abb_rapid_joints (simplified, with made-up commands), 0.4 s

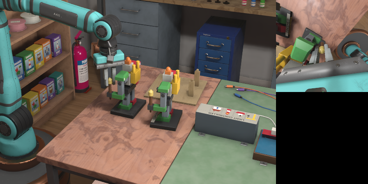R joints 27 -6 105 0 80 -137, 534 -245 149, 1 -1 -100, -94 -33 0, 17. Camera 607 -1789 937, 2 88 -48, 100 -3 0
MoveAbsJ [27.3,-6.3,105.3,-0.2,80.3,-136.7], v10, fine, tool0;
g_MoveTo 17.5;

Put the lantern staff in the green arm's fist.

MoveAbsJ [27.5,-6.3,105.4,0.3,80.1,-136.9], v10, fine, tool0;
g_MoveTo 32.5;
